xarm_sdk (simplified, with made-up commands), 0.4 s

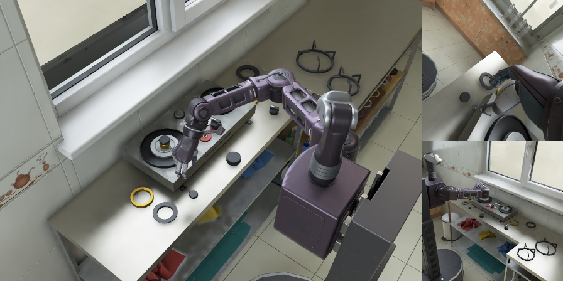R 468 -4 114, 0 0 -100, -13 99 0, 48, tips 12 9 105, 20 70 106, 5 70 105, -8 34 55, -17 33 50. Base. Camera -135 659 1232, 41 -53 -74, -79 -61 0
arm.set_servo_cartesian([468.5, -4.1, 113.7, 180.0, 0.3, -172.6])
arm.set_gripper_position(502)
arm.move_thumb(12.4, 9.3, 104.8)
arm.move_index(19.9, 69.5, 105.6)
arm.move_middle(4.8, 69.6, 105.5)
arm.move_ring(-8.0, 34.0, 55.2)
arm.move_little(-17.5, 33.2, 49.8)
base.move(0.0, 0.0, 0.0)

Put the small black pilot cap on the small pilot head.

arm.set_servo_cartesian([449.0, 1.1, 28.2, 179.9, 0.2, -170.0])
arm.set_gripper_position(503)
arm.move_thumb(12.5, 8.6, 104.7)
arm.move_index(20.0, 70.0, 105.8)
arm.move_middle(4.8, 70.2, 105.5)
arm.move_ring(-8.1, 33.8, 55.1)
arm.move_little(-18.1, 32.7, 50.3)
base.move(0.0, 0.1, 0.0)
